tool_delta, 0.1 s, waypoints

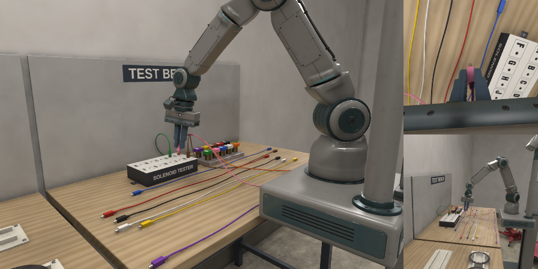R -79 218 916, -13 99 4, -90 -13 41, 11. Base. Camera 377, 0 20 98, 100 1 0

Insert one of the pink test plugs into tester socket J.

R450531491501480491489 B500500500
